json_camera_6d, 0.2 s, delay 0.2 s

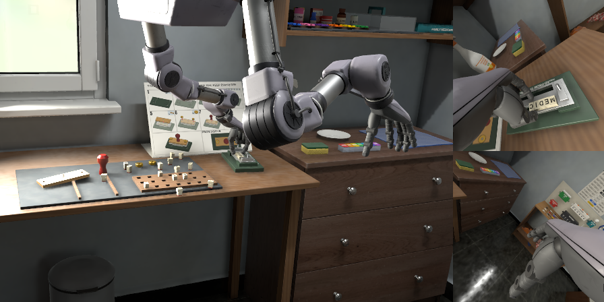R 380 -6 1272, -6 96 29, 78 -14 61, 96, tips 15 -12 123, 26 105 124, 5 106 125, -16 106 122, -40 102 103. L 44 -2 1947, -6 95 29, -85 10 -51, 12, tips 15 -27 124, 22 -66 125, 5 -43 72, -11 -40 64, -27 -38 57. Base. Camera 1413, 6 -96 -29
{"right": {"position": [0.380, -0.006, 1.272], "rotation": [-0.622, -0.261, 0.738, 0.781, -0.138, 0.609], "gripper": 0.096, "thumb": [0.015, -0.012, 0.123], "index": [0.026, 0.105, 0.124], "middle": [0.005, 0.106, 0.125], "ring": [-0.016, 0.106, 0.122], "little": [-0.040, 0.102, 0.103]}, "left": {"position": [0.044, -0.002, 1.947], "rotation": [0.516, 0.280, -0.810, -0.855, 0.101, -0.509], "gripper": 0.012, "thumb": [0.015, -0.027, 0.124], "index": [0.022, -0.066, 0.125], "middle": [0.005, -0.043, 0.072], "ring": [-0.011, -0.040, 0.064], "little": [-0.027, -0.038, 0.057]}, "base": [0.000, 0.000, 0.000]}

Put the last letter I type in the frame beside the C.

{"right": {"position": [0.380, -0.006, 1.271], "rotation": [-0.622, -0.261, 0.738, 0.781, -0.138, 0.609], "gripper": 0.096, "thumb": [0.015, -0.012, 0.123], "index": [0.026, 0.105, 0.124], "middle": [0.005, 0.106, 0.125], "ring": [-0.016, 0.106, 0.122], "little": [-0.040, 0.102, 0.103]}, "left": {"position": [-0.005, -0.019, 1.918], "rotation": [0.316, 0.297, -0.901, -0.947, 0.039, -0.320], "gripper": 0.012, "thumb": [0.015, -0.028, 0.125], "index": [0.022, -0.066, 0.125], "middle": [0.005, -0.044, 0.074], "ring": [-0.011, -0.040, 0.066], "little": [-0.027, -0.037, 0.060]}, "base": [0.000, 0.000, 0.000]}
